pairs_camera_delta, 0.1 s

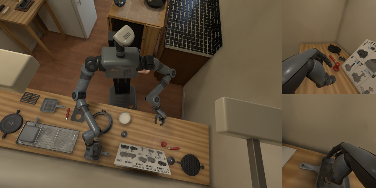R -371 483 1104, 22 41 88, -38 87 -31, 30, tips 17 15 123, 26 78 125, 6 44 75, -13 40 67. L 153 254 1146, -28 89 36, -95 -30 0, 15, tips 17 -25 124, 25 -68 125, 6 -44 75, -13 -40 67. Base. Camera 1336, 11 -37 -92

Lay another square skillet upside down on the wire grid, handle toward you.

R: position x=+40 y=+22 z=+20 rotation rx=-0.3 ry=+0.0 rz=+0.0 grip=+1 thumb thumb_x=+0 thumb_y=+1 thumb_z=+0 index index_x=+0 index_y=+0 index_z=+0 middle middle_x=+0 middle_y=+0 middle_z=+0 ring ring_x=+0 ring_y=+0 ring_z=+0 | L: position x=-1 y=-1 z=+0 rotation rx=-0.1 ry=+0.0 rz=+0.0 thumb thumb_x=+0 thumb_y=+0 thumb_z=+0 index index_x=+1 index_y=-1 index_z=+0 middle middle_x=+0 middle_y=+0 middle_z=-1 ring ring_x=+0 ring_y=+0 ring_z=+0 | base forward=+0 left=+0 turn_left=+0.0
